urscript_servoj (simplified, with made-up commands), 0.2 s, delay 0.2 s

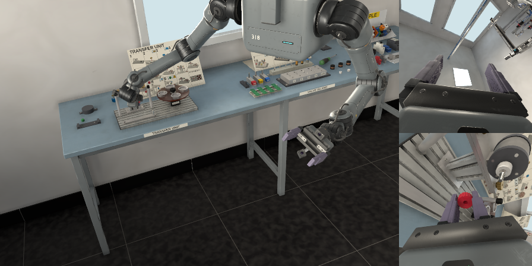R joints -11 45 18 60 -32 -91 -116, 156 -773 937, -62 -50 -61, -55 -28 79, 30. L joints -37 9 6 126 0 17 36, 423 290 1199, 96 -6 28, 18 90 -40, 94. Torso joints 618. Base. Camera 1270 688 1871, -61 -57 -55, -64 77 -9
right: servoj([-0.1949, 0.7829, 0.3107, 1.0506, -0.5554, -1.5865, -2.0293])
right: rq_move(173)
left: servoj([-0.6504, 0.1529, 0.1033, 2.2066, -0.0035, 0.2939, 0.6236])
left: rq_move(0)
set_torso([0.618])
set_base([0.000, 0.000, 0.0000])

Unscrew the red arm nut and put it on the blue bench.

right: servoj([-0.1972, 0.7184, 0.4057, 1.0768, -0.4595, -1.6153, -1.8899])
right: rq_move(254)
